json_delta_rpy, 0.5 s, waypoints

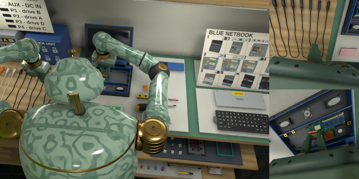R 531 -2 913, 0 0 -100, 17 99 0, 18. L 405 269 968, 6 -1 -100, -17 -99 0, 0. Base. Camera -261 -186 1842, 60 2 -80, 8 -100 3

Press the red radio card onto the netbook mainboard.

{"right": {"position": {"x": -4.7, "y": 16.3, "z": -26.9}, "rotation": {"roll": 0.0, "pitch": -0.2, "yaw": 9.3}, "grip": 0.00}, "left": {"position": {"x": -0.1, "y": -0.3, "z": 0.1}}, "base": {"forward": 0.0, "left": 0.1, "turn_left": 0.0}}
